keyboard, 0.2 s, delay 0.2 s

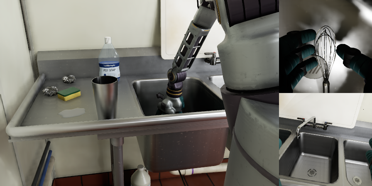R 789 135 882, -25 14 96, 95 -13 27, 202, tips 0 -119 232, 37 116 235, 0 116 235, -37 116 235. L 170 749 1203, -6 99 9, 77 -1 64, 48, tips 0 39 232, 37 -32 234, 0 -37 235, -37 -31 234. Camera 1385, 0 40 92, 100 0 0

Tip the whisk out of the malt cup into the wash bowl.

L> x15 thumb 0 5 2 index 0 -1 0 middle 0 -4 1 ring 0 -2 1
